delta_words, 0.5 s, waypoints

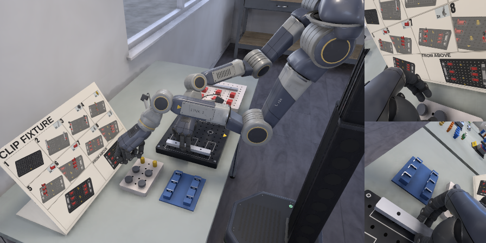R 29 670 762, 1 100 0, -35 1 -94, 15, tips 15 31 124, 24 61 125, 6 61 125, -10 43 56, -22 42 51. L -165 642 667, 0 100 0, 91 0 41, 33, tips 15 -23 124, 24 -71 125, 7 -71 125, -10 -40 66, -21 -39 60. Base. Camera 709, 1 59 81, 100 -1 0

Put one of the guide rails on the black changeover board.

R left 1 down 1 away 2 tipaway 0 close 15t501515495i498493498m499493497r500500500l501499501 L right 0 tipaway 0 close 1t500500500i500501500m500501500r500500500l500500500 B500500500
